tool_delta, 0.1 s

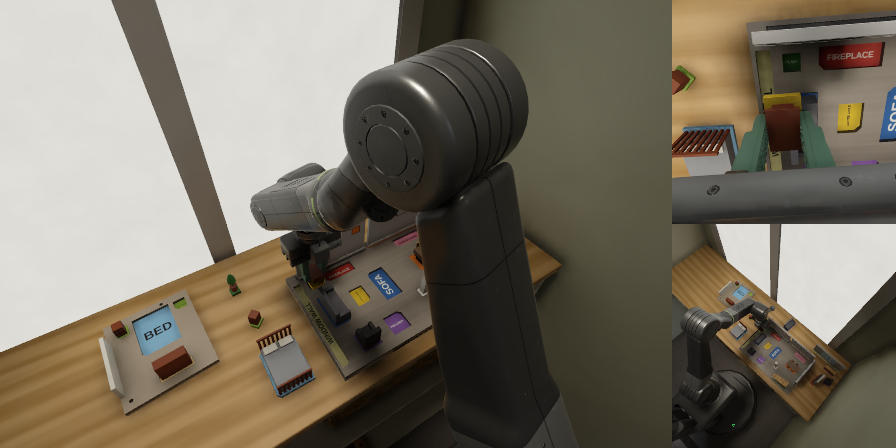R -58 613 481, -1 100 0, 85 1 52, 27. Base. Camera 731, -1 70 71, 100 2 0

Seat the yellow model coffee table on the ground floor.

R465553515499500501492 B500500500
